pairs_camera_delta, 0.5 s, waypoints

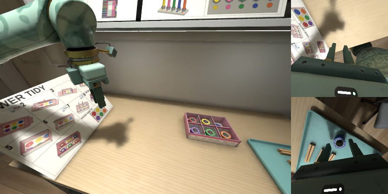R 731 266 300, 0 83 55, 51 48 -72, 57. L -147 13 309, 1 83 56, 69 40 -60, 24. Base. Camera 1237, 0 -83 -55

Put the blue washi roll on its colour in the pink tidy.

R: position x=+0 y=+10 z=+7 rotation rx=+0.4 ry=+0.4 rz=+0.2 | L: position x=-1 y=+1 z=+0 rotation rx=+0.1 ry=+0.1 rz=-0.5 | base forward=+0 left=+0 turn_left=+0.0
